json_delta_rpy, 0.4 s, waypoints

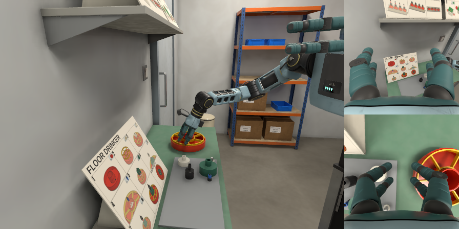R 529 -423 107, 42 -14 -90, -31 -95 0, 38, tips 19 -27 132, 19 27 131, -19 28 131, -19 -27 132. L 477 151 567, 76 -65 -7, -65 -76 1, 112, tips 19 66 131, 19 -66 131, -19 -66 131, -19 66 131. Base. Camera 814 531 560, -22 -92 -31, -97 24 -1

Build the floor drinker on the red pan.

{"right": {"position": {"x": 31.8, "y": 78.3, "z": -3.7}, "rotation": {"roll": 0.3, "pitch": -0.3, "yaw": 11.4}, "grip": 0.18, "thumb": {"thumb_x": 0.0, "thumb_y": 10.6, "thumb_z": -2.4}, "index": {"index_x": 0.0, "index_y": -13.6, "index_z": -3.5}, "middle": {"middle_x": 0.0, "middle_y": -13.7, "middle_z": -3.5}, "ring": {"ring_x": 0.0, "ring_y": 13.8, "ring_z": -3.5}}, "left": {"position": {"x": 0.0, "y": 0.1, "z": 0.0}, "rotation": {"roll": 0.0, "pitch": -0.1, "yaw": 0.0}}, "base": {"forward": -0.1, "left": 0.1, "turn_left": 0.0}}
